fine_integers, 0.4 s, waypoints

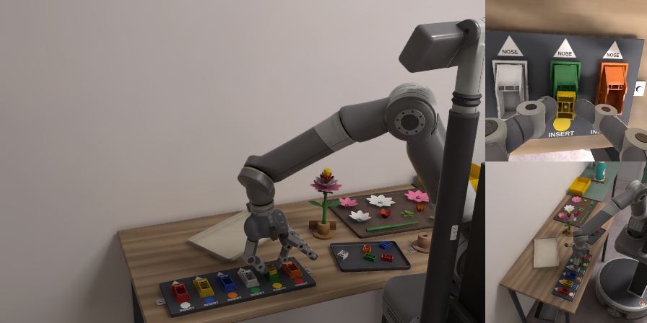R 305 422 54, 8 -15 -99, 15 -98 16, 17, tips 0 -22 176, 30 113 166, 0 19 178, -30 114 166. Camera -927 744 845, 91 -18 -36, -20 -98 0
30533,42170,5450,29756,2310,1070,1706,0,-2156,17564,3034,11286,16627,0,1880,17784,-3034,11391,16580

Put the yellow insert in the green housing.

30341,42013,5148,29758,2318,1073,214,0,-1893,17479,3034,11258,16647,0,1601,17701,-3034,11382,16588
